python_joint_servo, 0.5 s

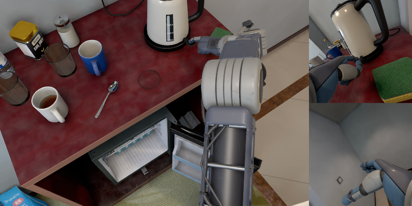R joints 14 -42 16 145 79 -33 19, 508 -190 1379, 100 3 -8, 4 -99 9, 81, tips 13 -10 103, 18 89 104, 3 90 105, -11 90 102. L joints -19 61 22 71 94 -63 -33, 852 -99 954, 41 -5 -91, -49 -85 -17, 0, tips 28 -65 79, 25 -93 101, 4 -33 53, -9 -31 49. Torso joints 584. Camera 300 195 1668, 48 -8 -87, -27 -96 -6
right.servo_j([0.245, -0.726, 0.284, 2.534, 1.378, -0.582, 0.334])
right.gripper.move(0.081)
right.move_thumb(0.013, -0.010, 0.103)
right.move_index(0.018, 0.089, 0.104)
right.move_middle(0.003, 0.090, 0.105)
right.move_ring(-0.011, 0.090, 0.102)
left.servo_j([-0.333, 1.063, 0.388, 1.240, 1.649, -1.097, -0.582])
left.gripper.move(0.000)
left.move_thumb(0.028, -0.065, 0.079)
left.move_index(0.025, -0.093, 0.101)
left.move_middle(0.004, -0.033, 0.053)
left.move_ring(-0.009, -0.031, 0.049)
torso.move(0.584)

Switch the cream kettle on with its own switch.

right.servo_j([0.245, -0.725, 0.285, 2.534, 1.377, -0.583, 0.336])
left.servo_j([-0.336, 1.083, 0.382, 1.237, 1.639, -1.089, -0.565])
left.move_thumb(0.028, -0.066, 0.079)
left.move_index(0.024, -0.091, 0.102)
left.move_ring(-0.009, -0.031, 0.050)
